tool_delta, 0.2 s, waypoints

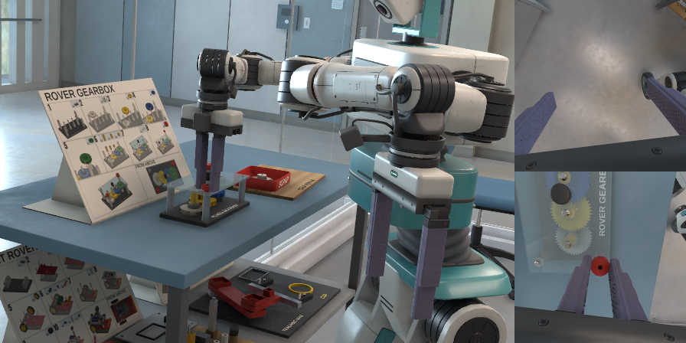R -75 409 1555, 0 100 0, 84 0 -54, 25. L 211 357 911, 0 100 0, -26 0 96, 128. Base. Camera 1351, 2 23 97, 100 -8 0

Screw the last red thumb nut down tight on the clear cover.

R500500500500500558475 B500500500
